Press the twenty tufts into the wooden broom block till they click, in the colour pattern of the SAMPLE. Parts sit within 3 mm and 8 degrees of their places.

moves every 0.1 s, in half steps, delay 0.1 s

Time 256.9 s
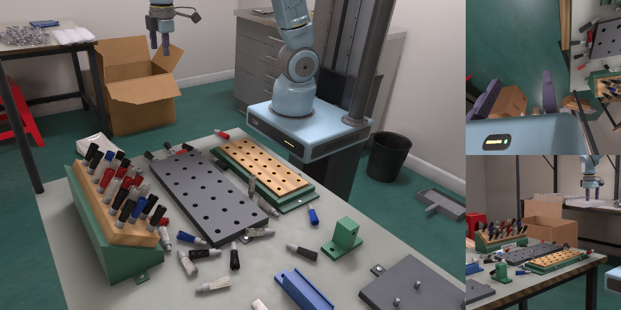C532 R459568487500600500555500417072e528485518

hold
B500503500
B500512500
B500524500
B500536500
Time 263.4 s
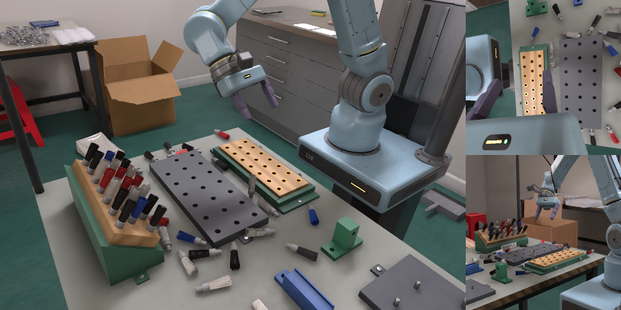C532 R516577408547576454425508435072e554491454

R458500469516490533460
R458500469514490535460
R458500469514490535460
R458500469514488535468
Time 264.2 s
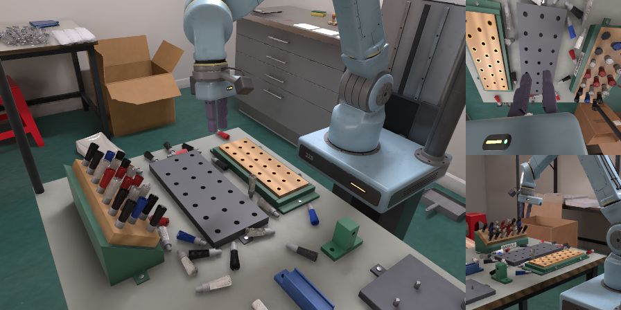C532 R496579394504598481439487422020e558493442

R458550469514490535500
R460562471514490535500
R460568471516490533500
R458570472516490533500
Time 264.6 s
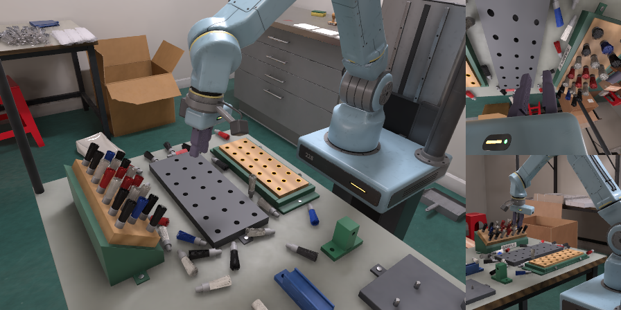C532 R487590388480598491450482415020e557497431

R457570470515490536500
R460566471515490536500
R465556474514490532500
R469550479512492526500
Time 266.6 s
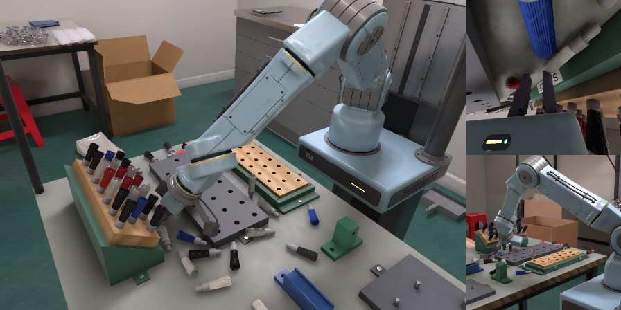C532 R468624378445583503467482407020e554527398

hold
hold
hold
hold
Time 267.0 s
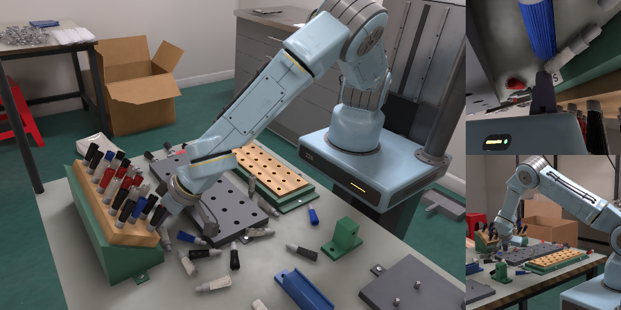C532 R468624378445583503467482407000e553527398

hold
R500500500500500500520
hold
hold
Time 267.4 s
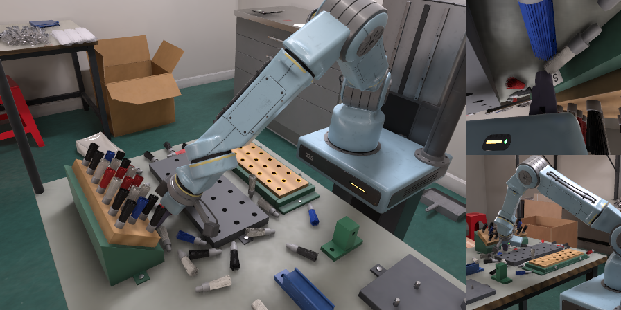C532 R468624378445583503467482407002e553527398

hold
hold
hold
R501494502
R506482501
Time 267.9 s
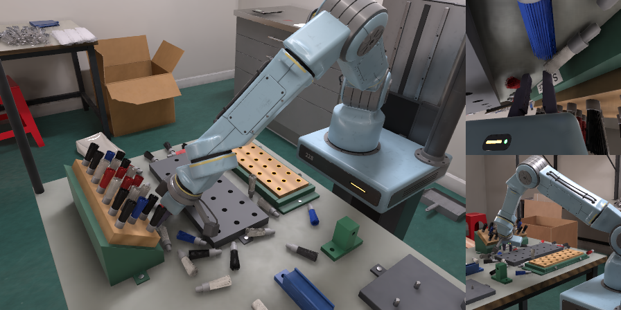C532 R468624378445583503467482407020e554527398

R512468499
R519458498
R523458500
R519462498
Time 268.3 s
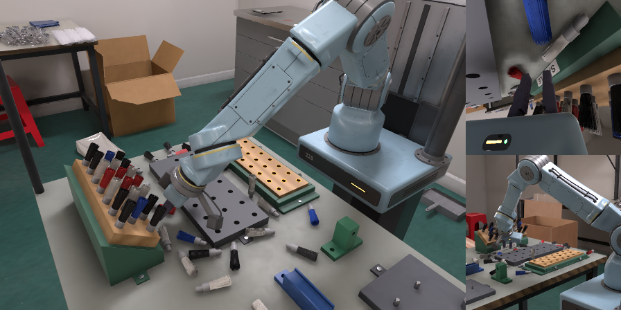C532 R470619378445583503467482407020e557522399

R512476499
R504490499
hold
R500500500
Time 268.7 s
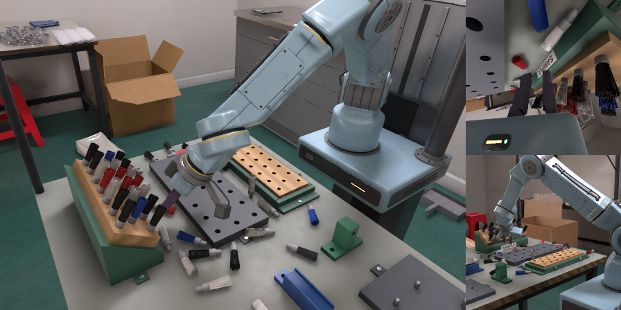C532 R473612378445583503467482407020e560518401

hold
R498496507502500496505
R495490516507502490500
R491490527512504483500
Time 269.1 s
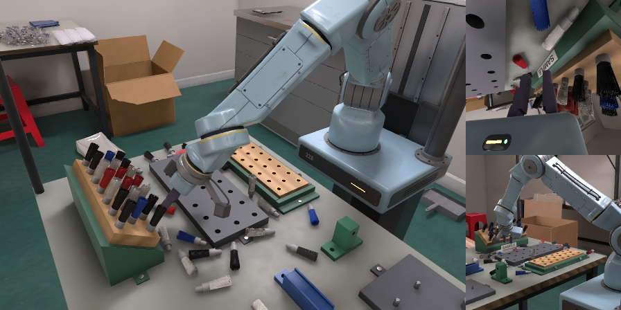C532 R473612378446584504467483407020e559518402

R490498533515506481500
R492508532515506481500e462506519
R493516523511504484500
R494514515505502491500
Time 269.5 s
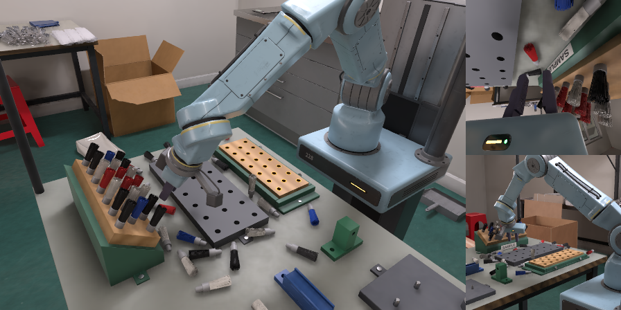C532 R471612385459590515461498408025e553517406

hold
hold
hold
R494522502500498500500
R486540505
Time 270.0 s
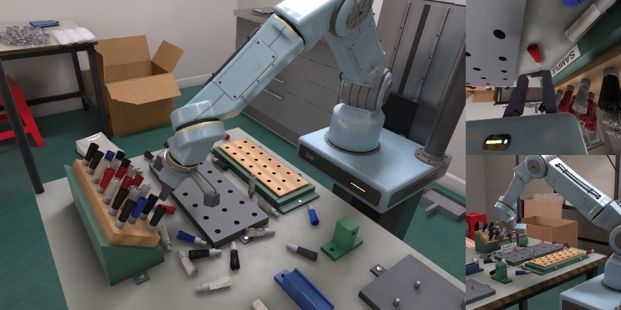C532 R471613386462591517461501408025e550519407

R485544507500498500500
R488534504
R492532503
R494528502
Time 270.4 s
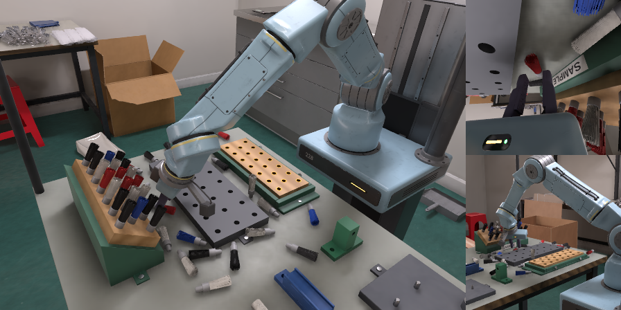C532 R468621387461591516462501407025e546524405

R497518502
R498506501
R498502501500500500490
R500502500500500500475
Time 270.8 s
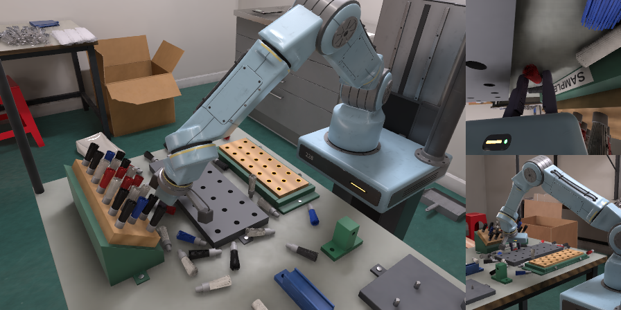C532 R467625388461591516462501407025e545526404

hold
hold
hold
hold
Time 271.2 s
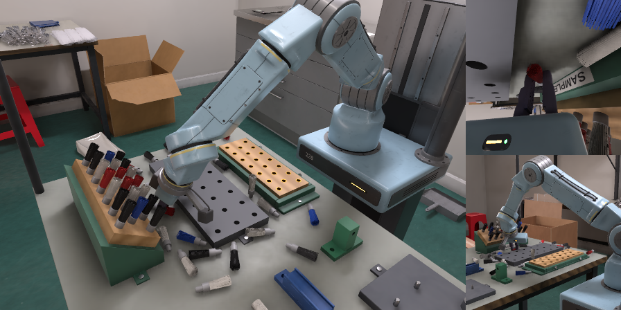C532 R467625388461591516462501407014e545526404

hold
hold
R500482500
R502460503500500497500
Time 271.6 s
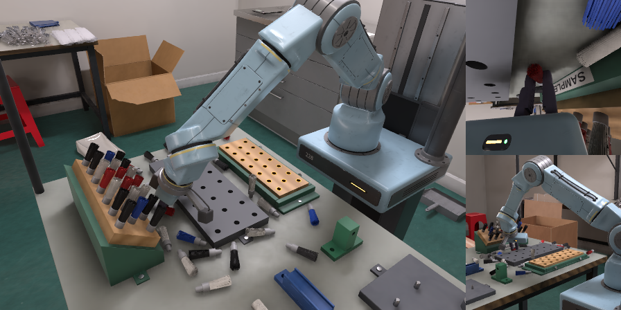C532 R467625388461591516462501407013e545526404

R513442510498498491500
R526438518497496482500
R540444525495494474500
R547452532496492468500
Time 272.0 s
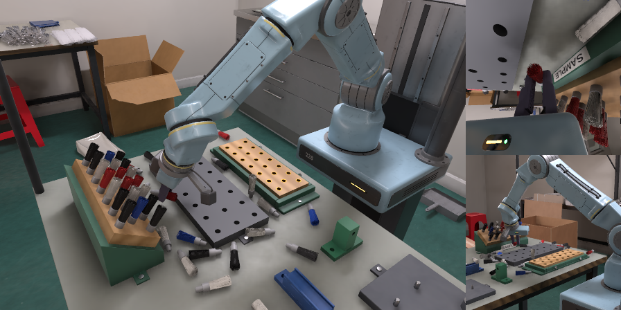C532 R469616389465592515463501407013e546518411

R550470535495492464500
R551484534495492464500
R552496535495490464500
R554500534495490464500
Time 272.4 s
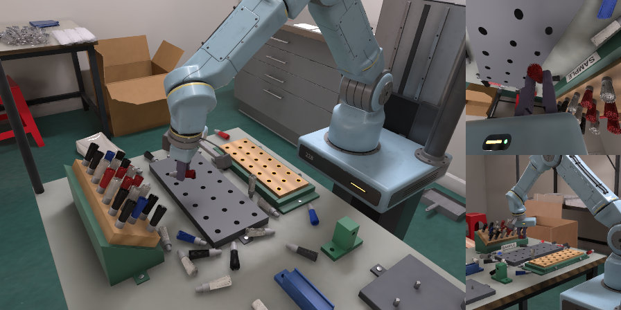C532 R481607397490599510470506405013e544509424

R552500535494492462500
R551500534495492464500
R552500535495492464500
R554502534495492464500
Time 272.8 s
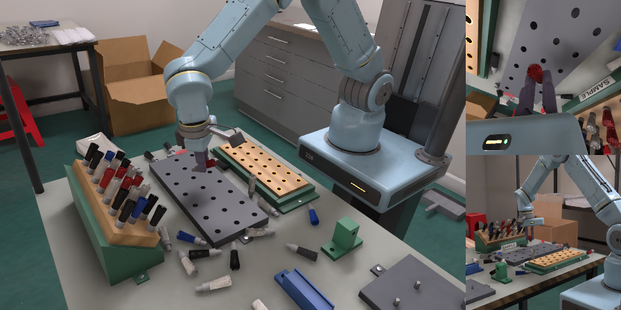C532 R491607403513599506477508403013e540507433

R551502534495490464500
R551500534495490464500
R550498535495492464500
R551500537495492464500
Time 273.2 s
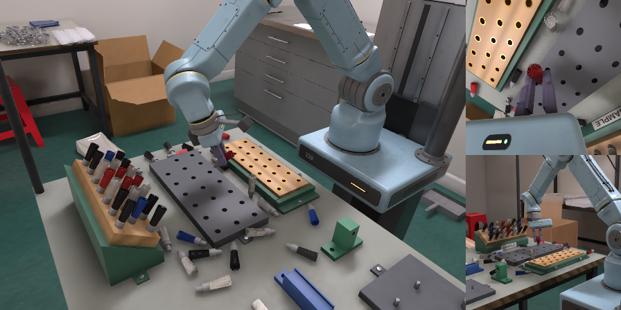C532 R504607411541591503488509401013e537507440

R552500535495492464500
R552500535495492464500
R550500535493492465500
R550498532493492465500
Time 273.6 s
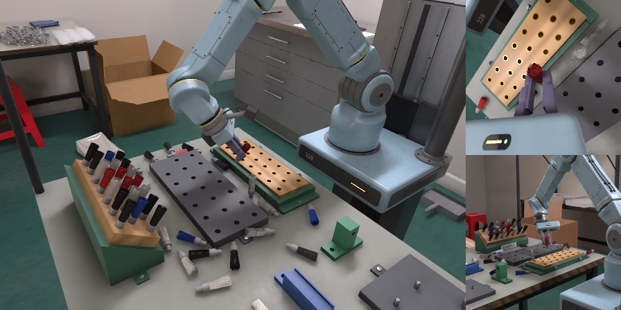C532 R514607418561579502495507400013e532509445

R551498534496490465500
R550500535496490465500
R544502531496492468500
R538502526495494474500
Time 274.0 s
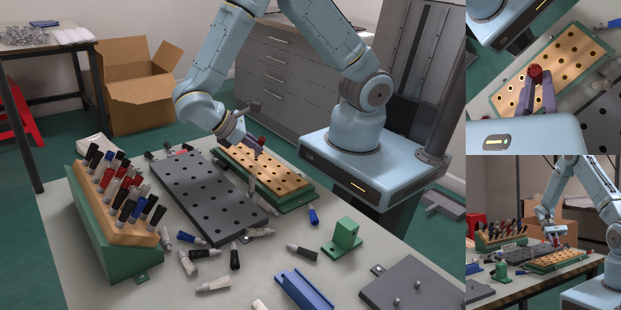C532 R525606425580560504503503400013e527512449

R530506520497494480500
R517510512497496487500
R508510507
R502504503
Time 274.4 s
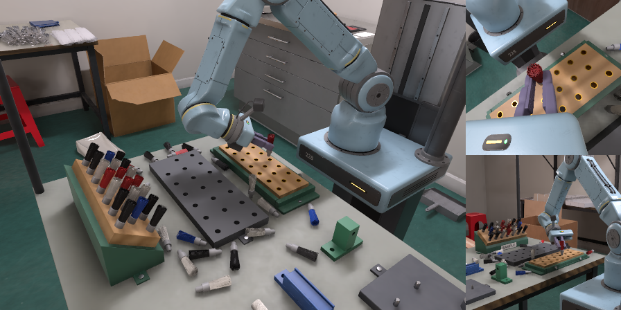C532 R533608431589544506507499400013e524516451

hold
hold
R500504500
R500510500
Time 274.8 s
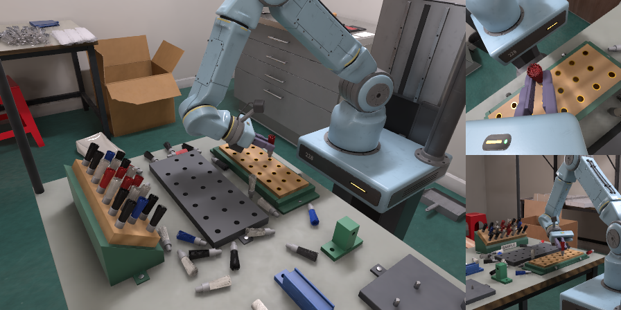C532 R533608431590544506508498400013e523516451

R500512500
R500512500
R500514500
R500518500
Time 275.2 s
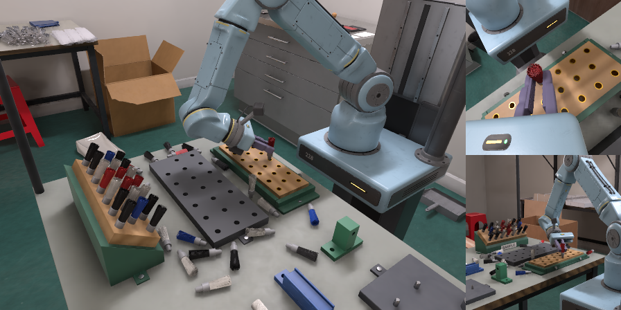C532 R533610431590544506508498400013e522517451

R500522500
R500522500
R500518500500500500500
hold
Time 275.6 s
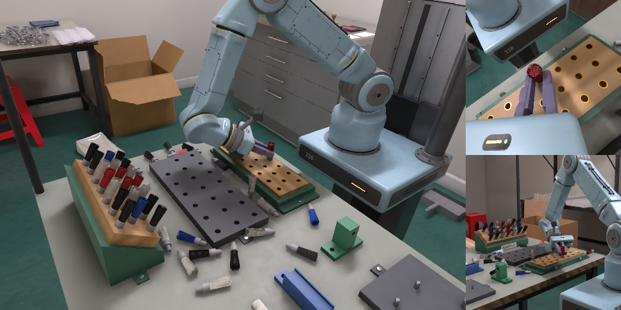C532 R533613431590543506507499400013e520520450

hold
R500506500
R500500500
R500498500
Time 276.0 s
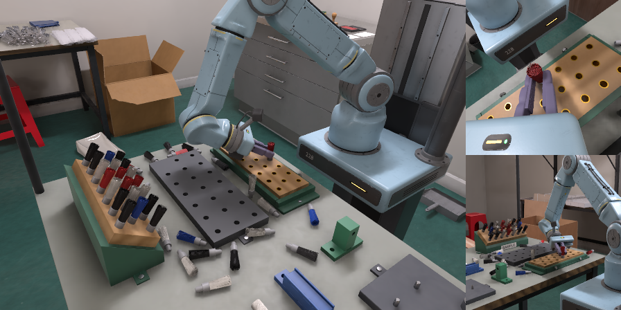C532 R533613431590542506507499400013e520520450

hold
hold
R499498498498500501512
hold
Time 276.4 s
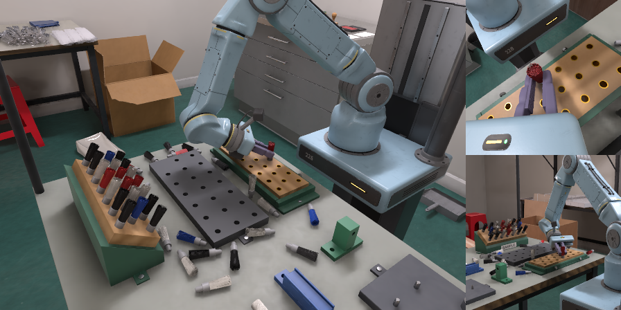C532 R533613431590544506507499400013e521520450

R498498501
hold
R500498500
R501492494502500499500
R502480493
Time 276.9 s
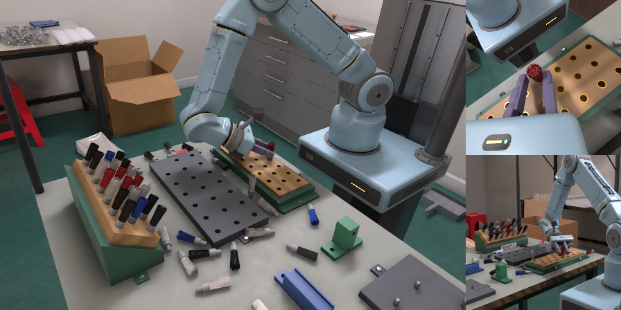C532 R533613431590544506507498400025e521519450

R501466494
R500454497
R499448496500500503500
R498454484500498507500
